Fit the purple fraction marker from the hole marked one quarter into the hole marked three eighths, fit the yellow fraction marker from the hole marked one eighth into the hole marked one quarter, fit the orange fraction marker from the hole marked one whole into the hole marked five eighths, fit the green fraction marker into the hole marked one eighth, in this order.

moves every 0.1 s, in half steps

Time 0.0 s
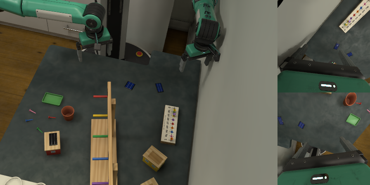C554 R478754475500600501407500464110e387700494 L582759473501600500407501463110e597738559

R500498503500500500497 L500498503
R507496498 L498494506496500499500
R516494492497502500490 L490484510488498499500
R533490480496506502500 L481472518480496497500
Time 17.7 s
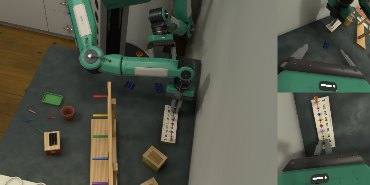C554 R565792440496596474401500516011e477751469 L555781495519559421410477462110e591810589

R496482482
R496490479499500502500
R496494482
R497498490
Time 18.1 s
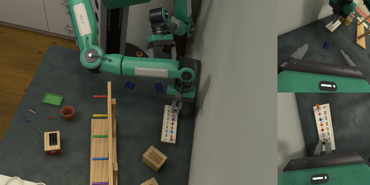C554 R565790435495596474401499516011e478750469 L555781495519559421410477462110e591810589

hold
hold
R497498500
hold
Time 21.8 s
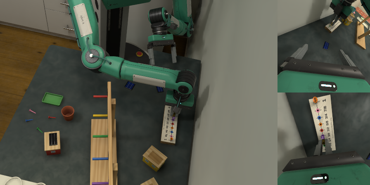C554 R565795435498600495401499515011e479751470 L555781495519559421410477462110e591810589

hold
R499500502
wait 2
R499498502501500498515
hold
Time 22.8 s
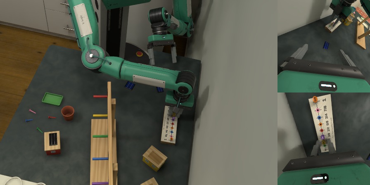C554 R565795435498600495401499515026e479751470 L555781495519559421410477462110e591810589

R495476486497500500500
R492476458492500501500
R487484429486500502500e509478495
R486492411483500502500e512474497
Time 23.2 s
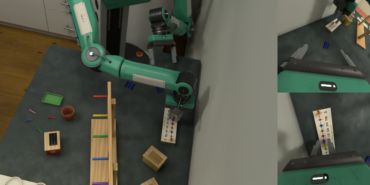C554 R563791426498599490401499515026e480747469 L555781495519559421410477462110e591810589

R484496406482500501500e518476496
R485498412482500501500
R487498432484500500500
R492498455489500501500
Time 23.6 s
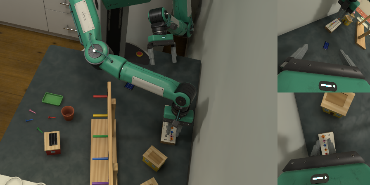C554 R561791408496598478401500516026e483742468 L555781495519559421410478462110e591810589

R496498479
R497498490
hold
hold
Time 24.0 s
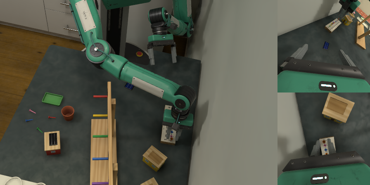C554 R560791405496597476401500516026e484741468 L555781495519559421410477462110e591810589

hold
hold
R499504502497500500500
R499510502
R499514502498500499500
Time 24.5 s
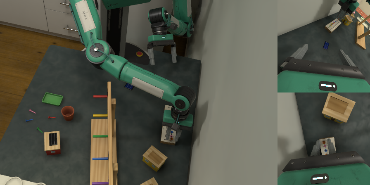C554 R560793405496597475401500516026e484741468 L555781495519559421410477462110e591810589

R499514502498500499500
R497512500
R499506502
hold
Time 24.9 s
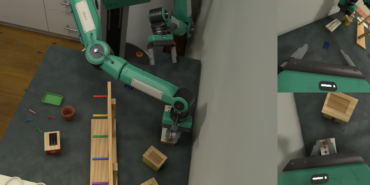C554 R560795404496597474401500516026e484743469 L555781495519559421410478462110e591810589

hold
R499498502500500500474
hold
hold
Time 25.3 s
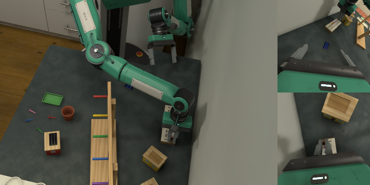C554 R560796405496597474401500516011e484743469 L555781495519559421410477462110e591810589

hold
hold
hold
R499492502497500498500
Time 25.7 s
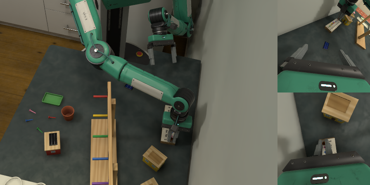C554 R560796405496597474401500516011e484743469 L555781495519559421410477462110e591810589

R499486502
R498480503497500498500
R498474506
R503476522499500502500
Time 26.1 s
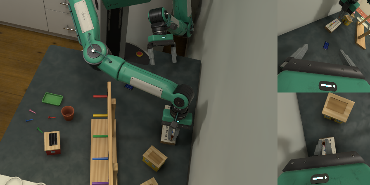C554 R560792405498596472401502516011e481742468 L555781495519559421410477462110e591810589

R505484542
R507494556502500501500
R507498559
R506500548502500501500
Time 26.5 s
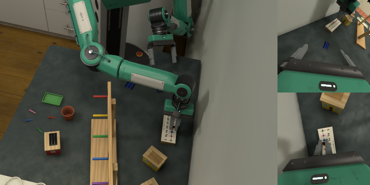C554 R562790417497596472401501516011e479744467 L555781495519559421410477462110e591810589

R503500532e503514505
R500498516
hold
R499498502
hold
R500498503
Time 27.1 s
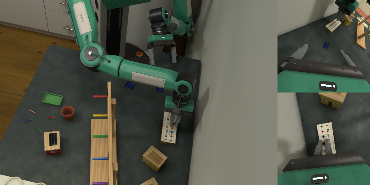C554 R562790419496596473401500516011e478746468 L555781495519559421410478462110e591810589

hold
hold
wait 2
R499498502506500499500
R498496503514500498500
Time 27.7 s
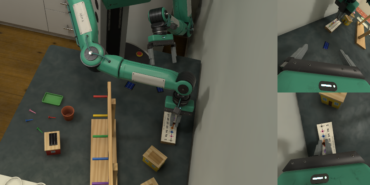C554 R563790419496596473401500516011e479746468 L555781495519559421410478462110e591810589

R499494504522500497500
R499494504526500495500
R499494504524500496500
R499496502515500497500
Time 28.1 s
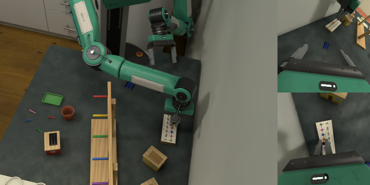C554 R562790420499599489401500516011e481744468 L555781495519559421410477462110e591810589

R499496502507500498500
R499498502503500500500
hold
hold
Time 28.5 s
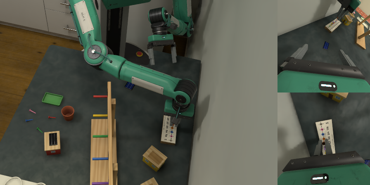C554 R563789420500600495401500516011e482743468 L555781495519559421410477462110e591810589

hold
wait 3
R498498503501500498500
hold
R499498502
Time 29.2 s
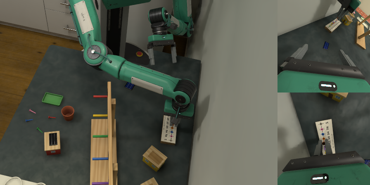C554 R562790420500600496401501516011e482743468 L555781495519559421410477462110e591810589

hold
hold
R499504502
R499512502
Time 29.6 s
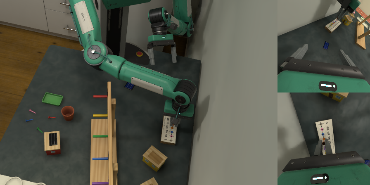C554 R562790420500600496401501516011e482744468 L555781495519559421410477462110e591810589

R499514502
R499512502
R499510502
R499508502
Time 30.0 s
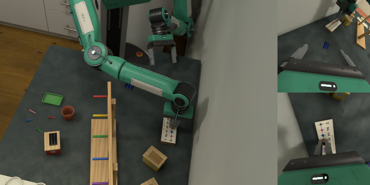C554 R563793420500600496401501516011e482745469 L555781495519559421410477462110e591810589

hold
R499500502
hold
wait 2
R499502502
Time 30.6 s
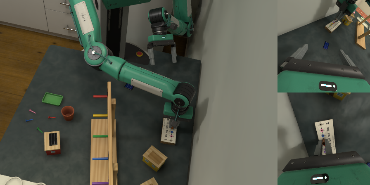C554 R563794420500600496401501516011e482745469 L555781495519559421410477462110e591810589

R499508502
R499510502
R499508502
hold
R499500502
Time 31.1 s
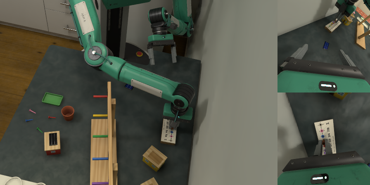C554 R563796420500600496401501516011e482746469 L555781495519559421410477462110e591810589

hold
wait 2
R499500502500500500515
hold
hold
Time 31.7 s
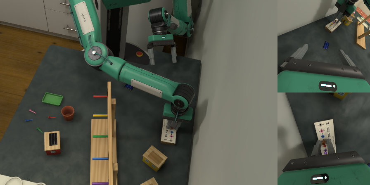C554 R562796420500600496401501516026e483746469 L555781495519559421410478462110e591810589

hold
R499494504
R498484503
R496472505
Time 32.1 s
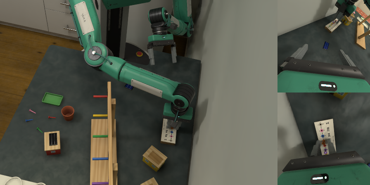C554 R562795420500600496401501516026e482745469 L555781495519559421410477462110e591810589

R486462517497508498500
R470456535495516493500
R453458554496526489500e423536491
R441464568495532486500e413548498
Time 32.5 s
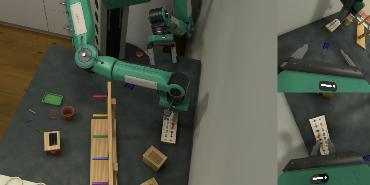C554 R557786427504600493404506526026e471748467 L555781495519559421410477462110e591810589

R437472575494534485500e411550504
R434474575495534486500e405532502
R431478573497534485500e403516501 L499498502
R429480571498534483500e404514506
